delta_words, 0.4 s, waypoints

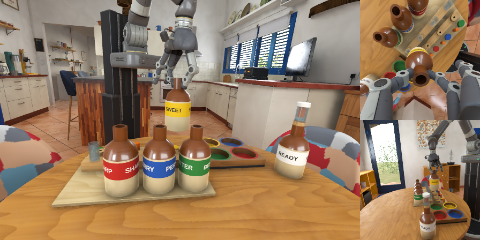R -2 32 644, -4 100 3, -75 -5 65, 28, tips 0 -26 175, 30 94 177, 0 25 178, -30 94 177. Camera 348, 1 26 97, 100 -5 0

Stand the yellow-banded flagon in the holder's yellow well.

R right 107 down 56 away 90 ccw 7 close 15t500539479i500500500m500442461r500500500
